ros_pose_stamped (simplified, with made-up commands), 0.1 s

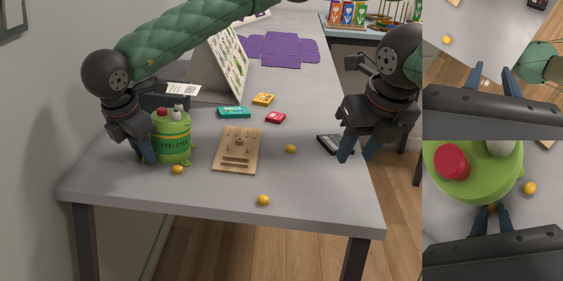R 946 27 18, -29 -25 -92, -65 76 0, 21. L 575 192 119, 6 -37 -93, -98 -18 0, 38. Camera 862 859 474, -5 -89 -45, -100 4 4
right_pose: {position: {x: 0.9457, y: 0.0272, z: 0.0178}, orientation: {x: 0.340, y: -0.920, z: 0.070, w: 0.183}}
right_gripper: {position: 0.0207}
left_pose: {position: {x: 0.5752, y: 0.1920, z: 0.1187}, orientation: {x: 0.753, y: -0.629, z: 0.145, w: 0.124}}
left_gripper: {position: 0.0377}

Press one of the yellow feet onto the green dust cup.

right_pose: {position: {x: 0.9450, y: 0.0267, z: 0.0012}, orientation: {x: 0.341, y: -0.920, z: 0.068, w: 0.180}}
right_gripper: {position: 0.0000}
left_pose: {position: {x: 0.5758, y: 0.1921, z: 0.1184}, orientation: {x: 0.754, y: -0.629, z: 0.144, w: 0.124}}
